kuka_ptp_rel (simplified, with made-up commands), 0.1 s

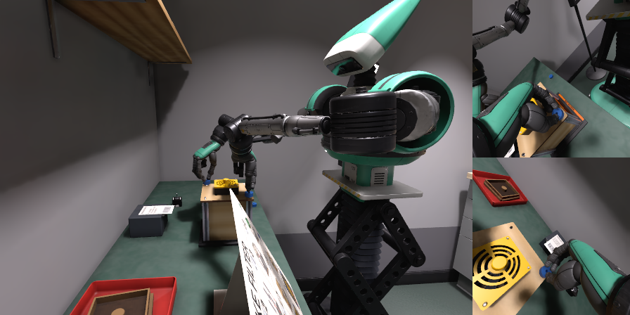R joints 59 44 -59 106 51 -72 32, 519 -111 187, -1 -1 -100, 93 38 -2, 5, tips 11 35 124, 23 56 124, 6 54 123, -9 40 61, -21 40 55. L joints 90 44 -95 107 115 -60 -51, 376 29 196, -1 1 -100, 27 96 1, 8, tips 15 -35 124, 24 -58 125, 6 -59 125, -10 -40 66, -21 -39 60. Torso joints 366. Base. Camera 479 788 450, -8 -98 -21, -100 8 0

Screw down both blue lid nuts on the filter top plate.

R: PTP_REL {A1 0.21, A2 -2.57, A3 -0.50, A4 -0.20, A5 -4.71, A6 -6.33, A7 9.41}
R: GRIP(0.0)
R: SET_ring({ring_x -1.0, ring_y 1.0, ring_z 0.3})
L: PTP_REL {A1 2.39, A2 1.76, A3 -2.67, A4 3.99, A5 -7.56, A6 4.33, A7 14.51}
L: GRIP(8.2)
